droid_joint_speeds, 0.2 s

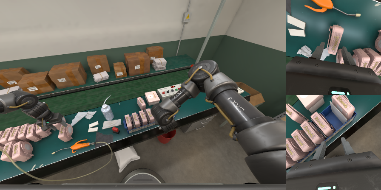R joints 91 2 -132 120 -75 -45 43, 471 -138 137, 54 -9 -84, -16 -99 0, 50. L joints 88 70 -116 88 -62 0 -52, 431 570 124, 0 0 -100, -33 94 0, 56. Torso joints 802. Base. Head 0 46. Camera 131 0 749, 70 0 -72, 0 -100 0

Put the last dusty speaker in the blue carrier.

[0.13, 0.00, 0.06, 0.12, -0.07, 0.10, 0.09, 0.54, 0.08, -0.01, -0.14, 0.01, 0.06, 0.03, 0.02, 0.49, -0.055, 0.000, 0.000, 0.00, 0.00, 0.00]
